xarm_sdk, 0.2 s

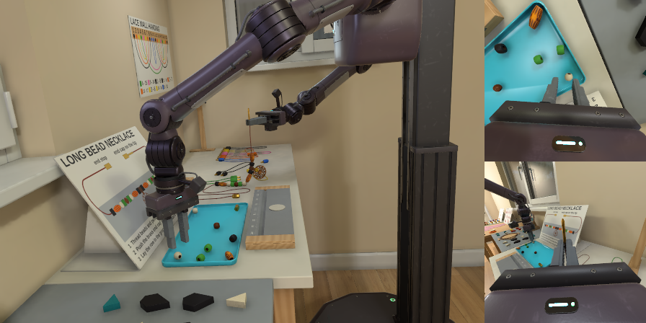R 414 -174 228, 71 70 0, 70 -71 -1, 4. L 555 366 49, 0 -1 -100, 60 80 -1, 26. Base. Camera 305 1141 417, 11 -96 -24, -99 -9 -8
right.set_servo_cartesian([413.5, -174.2, 227.7, -91.6, -89.4, -43.7])
right.set_gripper_position(29)
left.set_servo_cartesian([555.0, 366.1, 49.5, -179.4, 0.6, 142.9])
left.set_gripper_position(204)
base.move(0.0, 0.0, 0.0)

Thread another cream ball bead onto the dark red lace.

right.set_servo_cartesian([413.4, -174.2, 227.7, -84.4, -89.4, -50.9])
right.set_gripper_position(0)
left.set_servo_cartesian([555.5, 368.4, 49.3, -179.8, -0.2, 142.8])
base.move(-0.1, 0.2, 0.0)
